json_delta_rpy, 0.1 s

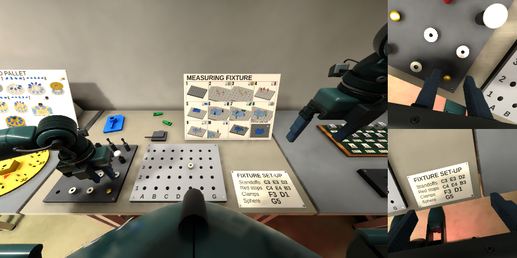R 332 -306 242, 0 0 -100, 0 -100 0, 110. L 308 294 72, 0 -1 -100, 26 -97 1, 36. Base. Head 0 44. Camera 111 0 481, 72 0 -69, 0 -100 0

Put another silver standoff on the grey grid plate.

{"left": {"position": {"x": -4.8, "y": 22.5, "z": -1.2}}}
